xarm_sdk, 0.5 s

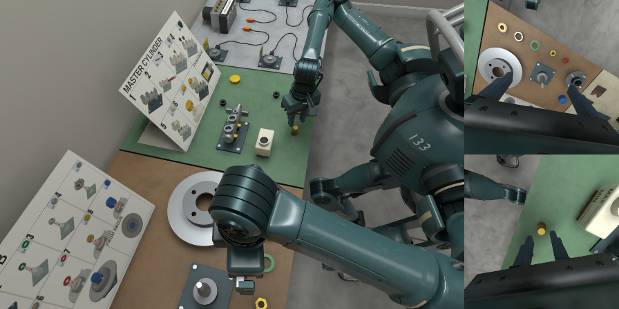R 336 -185 870, 0 0 -100, 91 41 0, 34. L 507 305 1110, 0 0 -100, 0 100 0, 110. Base. Camera 501 428 1593, 6 -55 -83, -100 -2 -6
right.set_servo_cartesian([336.0, -184.7, 870.3, -179.9, 0.2, 114.2])
right.set_gripper_position(259)
left.set_servo_cartesian([507.1, 305.4, 1110.3, -180.0, 0.0, -180.0])
left.set_gripper_position(850)
base.move(0.0, 0.0, 0.0)

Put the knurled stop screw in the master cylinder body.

right.set_servo_cartesian([335.2, -184.2, 858.5, -179.9, 0.2, 114.2])
left.set_servo_cartesian([507.0, 305.5, 1110.2, -180.0, 0.0, -180.0])
